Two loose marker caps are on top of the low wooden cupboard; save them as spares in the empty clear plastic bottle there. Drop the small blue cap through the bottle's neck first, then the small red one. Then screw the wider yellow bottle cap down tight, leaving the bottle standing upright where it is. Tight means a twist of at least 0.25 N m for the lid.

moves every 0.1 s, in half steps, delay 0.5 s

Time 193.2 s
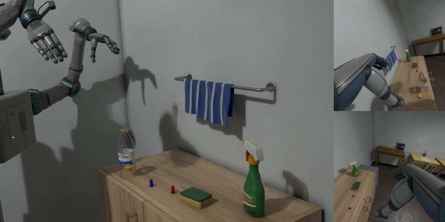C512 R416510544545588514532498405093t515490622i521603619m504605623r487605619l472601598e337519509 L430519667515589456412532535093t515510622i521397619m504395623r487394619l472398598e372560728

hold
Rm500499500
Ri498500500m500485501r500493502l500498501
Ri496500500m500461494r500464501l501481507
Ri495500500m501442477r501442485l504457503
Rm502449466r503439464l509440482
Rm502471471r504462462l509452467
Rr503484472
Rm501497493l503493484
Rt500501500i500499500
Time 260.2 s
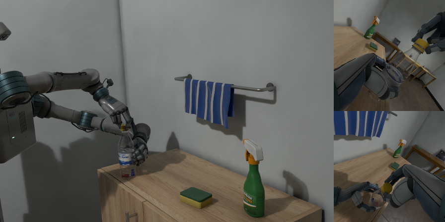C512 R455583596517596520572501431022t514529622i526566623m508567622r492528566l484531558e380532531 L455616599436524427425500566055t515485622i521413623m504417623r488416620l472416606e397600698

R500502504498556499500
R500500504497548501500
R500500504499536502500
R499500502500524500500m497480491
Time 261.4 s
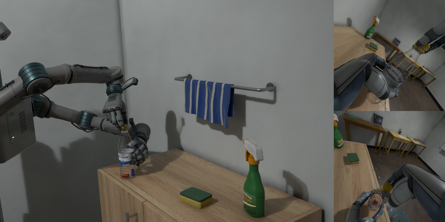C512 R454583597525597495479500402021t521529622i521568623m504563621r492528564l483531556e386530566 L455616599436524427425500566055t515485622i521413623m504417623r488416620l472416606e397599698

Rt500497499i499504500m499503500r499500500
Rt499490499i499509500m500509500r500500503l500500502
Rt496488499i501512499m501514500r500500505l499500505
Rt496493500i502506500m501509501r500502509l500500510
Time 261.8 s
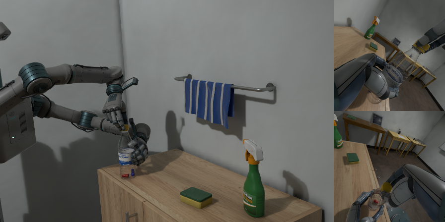C512 R454583597525597495478500402022t521529622i522568623m506564621r492528564l483531556e386530566 L455616599436524427425500566055t515485622i521413623m504417623r487416620l472416606e397599698

Rt496498500i502499500m501503501l500500506
Rt498502501r499501505l500501507
Rr499501503l500501506
Rt499501500r499501503
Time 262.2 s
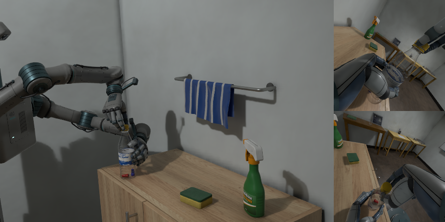C512 R454583597525597495479500402032t521524622i521573623m505568622r492528565l483531557e386530566 L455616599436524427425500566055t516485622i521413623m504416623r487416620l472416606e397600698

Rr500501502l500501502
R500500500500492500500l500501502
R501500498500474500500
R500500496500456500500
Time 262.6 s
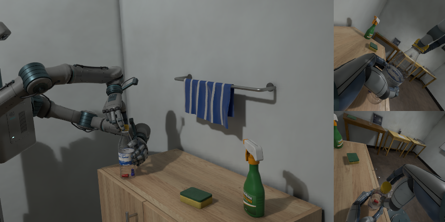C512 R454583597525597495479500402045t516517622i523578623m506577623r492530574l482531565e386530566 L455616599436524427425500566055t516485622i521413623m504416623r487416620l472416606e397599698

R501500494500442500500
R502500495501430498500
R502498495501424498500
R502498495501418498500e485518400
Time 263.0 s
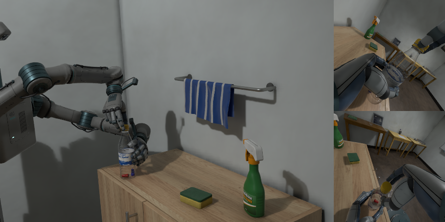C512 R454583597525597496481500402043t515518622i523577623m506577623r491531578l482532569e385530565 L455616599436524427425500566055t516485622i521413623m504416623r487416620l472416606e397599698

R502500495500414500500
R505500493502414501500 Lt499474494i499502501m501521495r501503500
R506500496502414501500
R503500497503420499500
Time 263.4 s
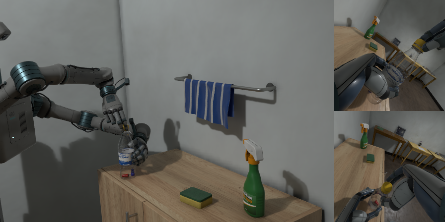C512 R454584596525597506523500403043t515518622i523577623m506577623r491531578l482532570e384528551 L455616599436524427425500566055t516485622i521413623m504416623r487416620l472416606e397599698

R503502497503424499500
R506502496502434501500
R506500496502446501500
R504500500502464501500
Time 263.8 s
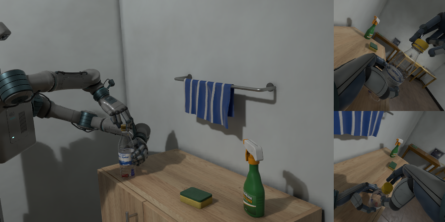C512 R455583596516597519577500436043t515518622i523577623m506577623r491531578l482532570e380533529 L455616599436524427425500566055t516485622i521413623m504416623r487416620l472416606e397600698

R503502499502484501500
R501502498500496500500
R500500500
hold
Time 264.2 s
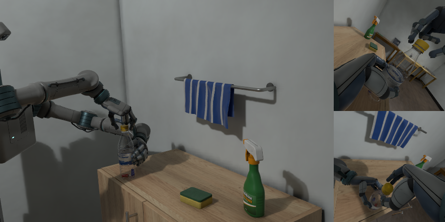C512 R455584596503597525599500488043t515518622i523577623m506577623r491531578l482532570e376542516 L455616598436524427425500566056t516485622i520412623m504417623r488416620l472416606e397600698

Rt500504500i500495500m500495500
hold
Rt500504500i500495500m500495500
Rt500504500i500495500m500495500
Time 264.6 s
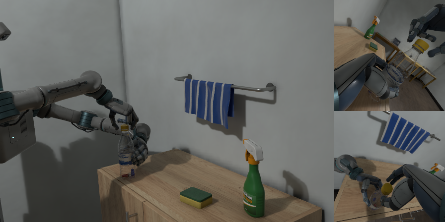C512 R455584596499597526600500505043t515518622i523577623m506577623r491531578l482532570e375545514 L455616599436524427425500566056t516485622i520412623m504417623r488416620l472416606e397600698

Ri500495500m500495500
Rt500504500i500495500m500495500
Rt500504500i500495500m500495500
Rt500499500i500497500m500495500
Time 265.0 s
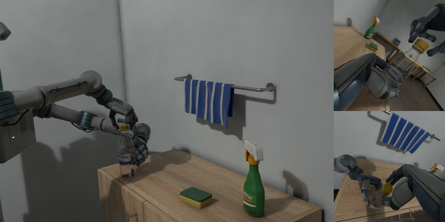C512 R455583596499597526600500505036t515521622i523573623m506572623r491531578l482532570e375545514 L455616599436524427425500566056t516485622i520412623m504417623r488416620l472416606e397600698

Rt501514496i499493498m500493497r500500498l501500499
Rt503531488i498485496m500486494r500499496l501499497
Rt506543477i497479492m499480489l501499496
Rt506541479i497479493r500499496l502499496
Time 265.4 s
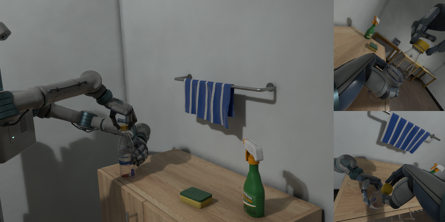C512 R455583596499597526600500505028t515525622i523568623m506567623r491531578l482532570e375545514 L455616598436524427425500566056t516485622i520412623m504417623r488416620l472416606e397600698

R500500500500506500500t506541478i497477492m499478489r500499496l502500496
R498500499500520500500t505540479r500499496l501500496
R498500499500532500500i497476492m504481491r500499496l501499496e504488511
R497500501500540500500i497475491m506484492r500499496l500499496
R499500502500544500500r500499496l500500496
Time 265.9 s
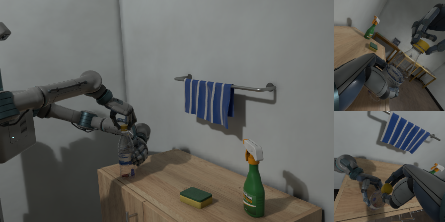C512 R455584596499597526600500505023t515527621i523565623m506565623r492531575l482531567e375545514 L455616599436524427425500566056t516485622i520412623m504417623r488416620l472416606e397600698

R497500501500546500500t503540478r500499496
R497500501500542500500i494476492r500500496
R499500502497536501500
R499500502497532501500t507540478m496479490r500500497l501500499
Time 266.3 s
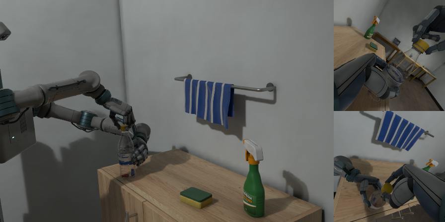C512 R455584595503597526600500491021t516528621i523566623m501561621r492529571l483531562e376543515 L455616599436524427425500566056t516485622i520412623m504417623r488416620l472416606e397599698

R499500502500528500500
R499500502500520500500t508538480i498477492m497481491r500500497
Rt507531486i499481494m499485493r500500497
Rt508533485i498479494m499483493
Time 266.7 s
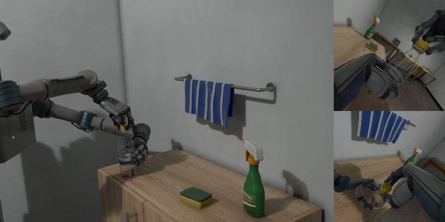C512 R455584596511596524591500459022t513528621i526565623m509564622r492528567l483531558e377538521 L455616599436524427425500566056t515485622i520412623m504417623r488416620l472416606e397599698

Ri496480494m499484493
hold
R500500500500504500500t508538480i495476492m500481491
R500502500500514500500t509540478i496474491m500480490
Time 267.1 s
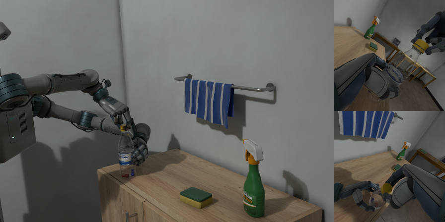C512 R455584596515597521581500442022t513528621i523566623m506564622r492528565l484531556e379534527 L455616599436524427425500566056t515485622i520412623m504417623r488416620l472416606e397599698

R500502500500522500500
R499500502498524499500
R499500502498524499500
R499500502500522500500 Lt500473493i501502500r499503500
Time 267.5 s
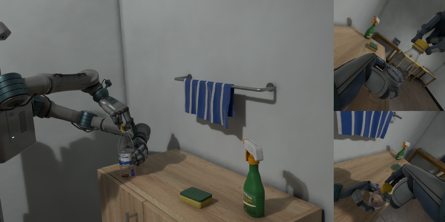C512 R455584596515597521581500441022t514528621i524566623m505564622r492528564l484531556e379534527 L455616599436524427425500566056t515485622i520412623m504417623r488416620l472416606e397599698

R500500500500522500500t512539479m499479490
R500502500500524500500t514540478
R499502502500524500500
R499500502499524497500t515540478i492476491m494477489
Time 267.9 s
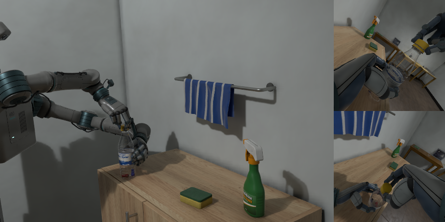C512 R455584596518597518572500431021t512528621i528565623m506564622r492528564l484531556e380532531 L455616599436524427425500566056t515485622i520412623m504417623r488416620l472416606e397599698

R499500502499524497500
R500502500500524500500t516540477i490475490
R502500501500524500500t515538478i487470488m504491495
R502500501498524499500i485468486m504496498e509502526
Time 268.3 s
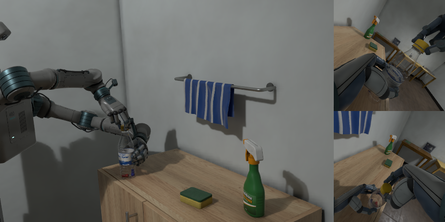C512 R454584596520597515559500420021t511528621i528564623m511565623r492528564l484531556e381530537 L455616599436524427425500566056t515485622i521412623m504417623r487416620l472416606e397599698

R502500501498524499500t514535480i484464485m503500500 Lt499475494r500503500
R502500501499524497500
R499500502499524497500t513534480i494463485
R499500502500524500500i495464486m500501501
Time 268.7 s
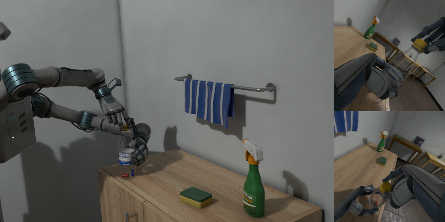C512 R454584596523597512544501410012t513532620i535565622m502553619r492528564l484531556e382529542 L455616599436524427425500566055t515485622i521411623m504416623r487415620l472416606e397599698

R502500501500524500500t512531482i495466487m499493496
R502502501500522500500 Lt496476494i500504500r501503500
R502500501500522500500t498518490i499487495m500491496 Lt493475494i501505501m501519496r501502499
R502498501500524500500t498521488i499485494m500494498l500500501
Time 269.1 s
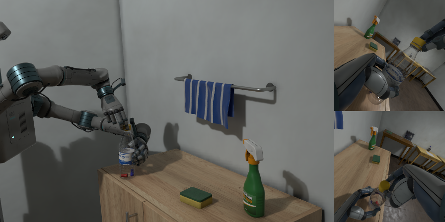C512 R454584596525597507528500404011t515534619i525569623m506551618r492528564l484531556e384529548 L456616599436523427425500566056t517484622i521411623m504416623r487416620l472416606e397599698

R501498503500524500500t493492508i503506502m502511509r499503514l499502515 Lm501520495r500503500
R500500500500514500500t496492508i504503501m501512509
Rt496494506m501508507l499502512
Rt497497503m501502503
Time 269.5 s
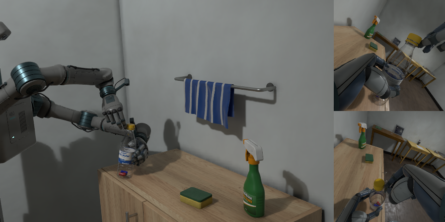C512 R454584596526597503511500401000t523548614i521553620m505546615r492528564l484531556e384529554 L455616599436523427425500566056t519484622i520409622m504416623r487417620l472416606e397599698

R501500498t498496502i501498500m500502502 L501500498500500500500t493475494
Rt498479502i500510501m500515501
Rt498470502i500518501m501527502
Rt499472501i500516501m500521500
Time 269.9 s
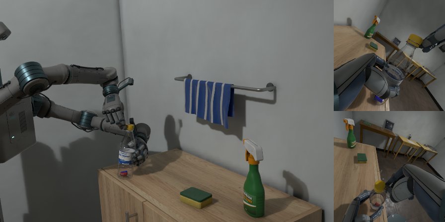C512 R454584596526596499496500400000t518547619i522560622m506549620r492530575l483531567e385529559 L455616599436523427425500566056t518484622i521410623m504416623r487417620l472416606e397599698

Rt501479498i500511499m500514499
Rt501492499i500505499
Rt500499499
Rt500503501
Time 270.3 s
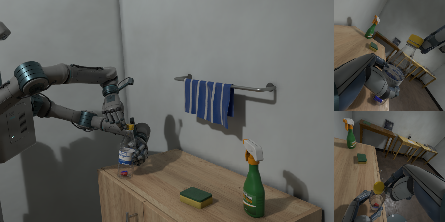C512 R454583596526596499496500400000t516542621i524561623m506555623r491531579l482532570e385529559 L455616599436523427425499566056t517485622i521411623m504417623r487417620l472416606e397599698

hold
Lt497473493
Rt500501500
hold
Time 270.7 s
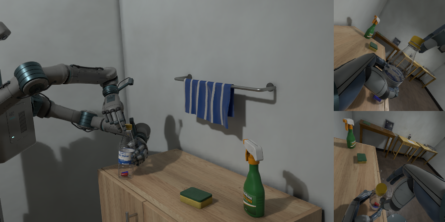C512 R454584596526597499496500400050t515513621i524578623m506578623r491531579l482532570e385529559 L455616598436523427425499566056t515485622i521412623m504417623r487417620l472416606e397599698

hold
Ri500499500
Rt500509498i500495500m500495499r500499498l501500499
Rt500500499i500499500m500499500r500500499l500500501
Rt501512498i499494500m500493499r500499497l501500499
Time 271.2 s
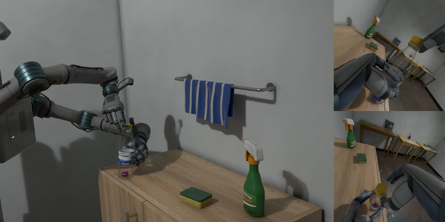C512 R454584596526597499496500400048t515516622i524579623m506579623r491531579l482532570e385529559 L455616598436523427425499566056t515485622i521412623m504417623r487417620l472416606e397599698

R502502501500496500500t500498501i500501500m500501501r500501500l500500501
R504500502500478500500i500501500r500501500 Lt498473493
R509500500499458502500t499495501r500500501
R512500498498440504500t500497500m500501500
R513502501500428504500t500499500
R514500502500424504500r500500499
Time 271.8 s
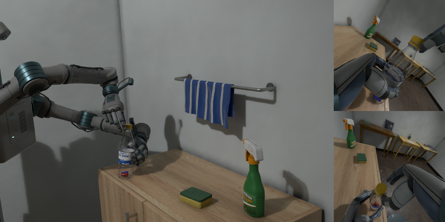C512 R454584596526597499496500400037t515523621i523575623m506574622r491531578l482532570e385529559 L455616598436523427425499566056t515485622i521411623m504417623r487417620l472416606e397599698

R516498503498424504500
R514500502499434502500
R510502502499452502500
R505500502500474500500
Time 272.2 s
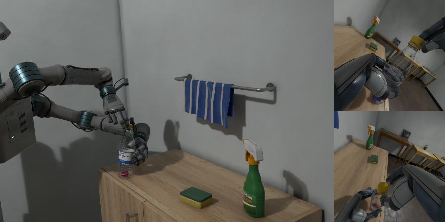C512 R456584597523597507532500405043t515518622i523577623m506577623r491531579l482532570e384529551 L455616599436523427425500566056t515485622i521412623m504417623r487417620l472416606e397599698

hold
L501502503t499473493i499503500
hold
Rt500505500i500495500m500495500
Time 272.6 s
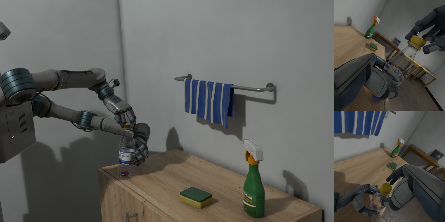C512 R458584598514598516575500434043t515518622i523577623m506577623r491532578l482532570e382532537 L455616598436523427425499566056t515485622i521411623m504417623r487417620l472416606e397599698

R501500498
Rt500505500i500495500m500495500
Rt500504500i500495500m500495500
Rt500504500i500495500m500495500
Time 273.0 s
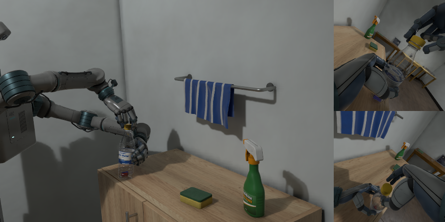C512 R459584598513598516579500439043t515518622i523577623m506577623r491532578l482532570e382533534 L455616599436523427425500566056t515485622i521411623m504417623r487417620l472416606e397599698

Rt500499500i500495500m500495500
Rt500499500i500495500m500495500 L500502500
Ri500498500m500495500
Ri500500499m500495500
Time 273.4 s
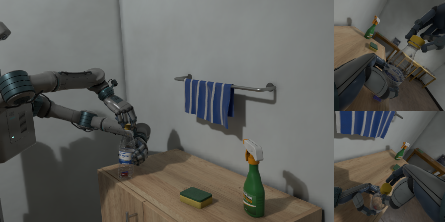C512 R459584598513598517579500439033t515523622i523572623m506571623r491532578l482532570e382533534 L455616599436523427425500566056t515485622i521411623m504417623r487417620l472416606e397599698

Ri500501500m500494500
Rt501511497i500494499m500496498
Rt502522493i499488498m499491495r500499496l501500497
Rt502523493i499488498m499491495l502499496
